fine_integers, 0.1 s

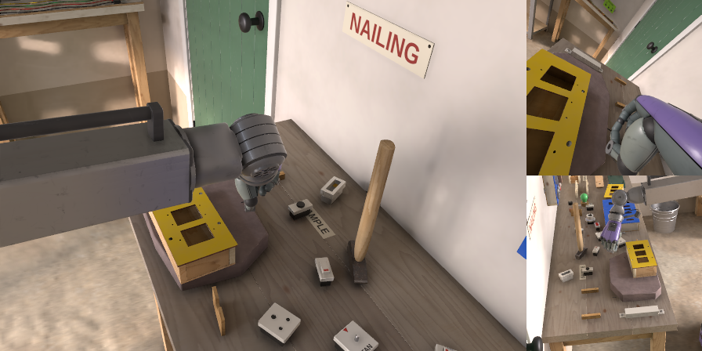R 815 131 90, 5 -3 -100, 42 91 -1, 0, tips 18 43 103, 20 52 102, 7 35 80, -8 30 72, -18 31 65. Base. Camera 569 -379 601, 37 70 -62, 90 -44 3
81461,13099,9038,6593,30156,-291,0,1779,4261,10264,2002,5158,10204,704,3459,8020,-820,3033,7203,-1789,3076,6463,0,0,0

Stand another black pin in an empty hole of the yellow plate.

80979,12535,10613,8953,29129,-568,0,1761,4395,10136,2047,4957,10036,700,3411,7982,-829,3030,7139,-1740,3095,6534,-19,0,0
